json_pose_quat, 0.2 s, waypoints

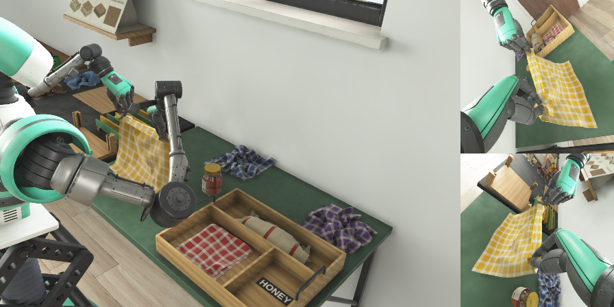R 460 -75 239, 18 -4 -98, 20 98 0, 0, tips 15 41 125, 17 53 126, 7 45 63, -10 43 56, -22 42 51. L 456 139 239, 16 3 -99, -20 98 0, 0, tips 16 -40 123, 17 -55 124, 7 -45 63, -10 -42 56, -22 -42 51. Base. Camera -236 -1032 888, 62 58 -52, 70 -71 5
{"right": {"position": [0.460, -0.075, 0.239], "rotation": [0.090, 0.101, 0.991, -0.010], "gripper": 0.000, "thumb": [0.015, 0.041, 0.125], "index": [0.017, 0.053, 0.126], "middle": [0.007, 0.045, 0.063], "ring": [-0.010, 0.043, 0.056], "little": [-0.022, 0.042, 0.051]}, "left": {"position": [0.456, 0.139, 0.239], "rotation": [0.083, -0.102, 0.991, 0.008], "gripper": 0.000, "thumb": [0.016, -0.040, 0.123], "index": [0.017, -0.055, 0.124], "middle": [0.007, -0.045, 0.063], "ring": [-0.010, -0.042, 0.056], "little": [-0.022, -0.042, 0.051]}, "base": [0.000, 0.000, 0.000]}

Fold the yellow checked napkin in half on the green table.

{"right": {"position": [0.475, -0.075, 0.230], "rotation": [0.094, 0.105, 0.990, -0.011], "thumb": [0.017, 0.061, 0.117], "index": [0.020, 0.032, 0.117], "little": [-0.021, 0.042, 0.051]}, "left": {"position": [0.472, 0.140, 0.230], "rotation": [0.087, -0.105, 0.990, 0.012], "thumb": [0.017, -0.053, 0.118], "index": [0.019, -0.043, 0.120], "little": [-0.021, -0.041, 0.051]}}
